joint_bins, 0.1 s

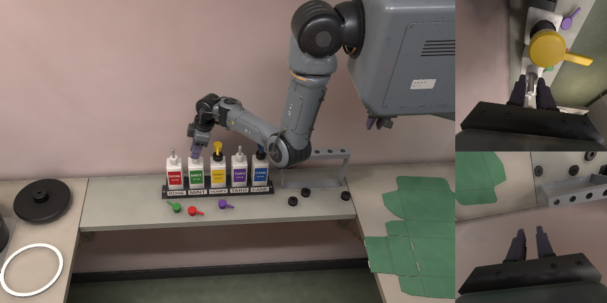R joints -5 26 -51 117 6 -85 49, 304 -82 303, 26 1 -96, 0 100 1, 24. L joints -8 3 30 88 24 -73 38, 300 538 210, 0 26 -96, -100 0 0, 24. Torso joints 764. Base. Camera -850 507 1336, 71 -5 -70, -7 -100 1

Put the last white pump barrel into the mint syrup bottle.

128 128 128 128 128 128 128 66 128 128 128 128 128 128 128 68 128 128 128 128
